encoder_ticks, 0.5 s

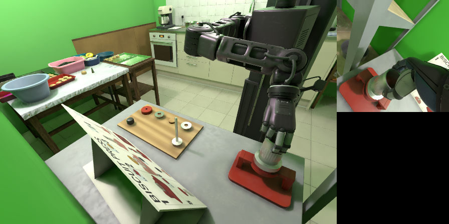R joints 92 -5 -97 103 53 -77 86, 402 205 1002, -1 1 -100, 88 48 -1, 45, tips 12 11 105, 20 69 105, 5 68 105, -8 34 49, -18 33 44. Torso joints 698. Base. Camera 789 268 1327, -47 -66 -58, -78 62 -7
3095,1994,939,3221,2656,1176,3028,45,12,11,105,20,69,105,5,68,105,-8,34,49,-18,33,44,698,0,0,2048

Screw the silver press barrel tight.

3267,1850,810,3132,2850,1128,3405,32,13,9,105,20,70,105,5,69,105,-9,35,49,-17,34,44,696,0,0,2048
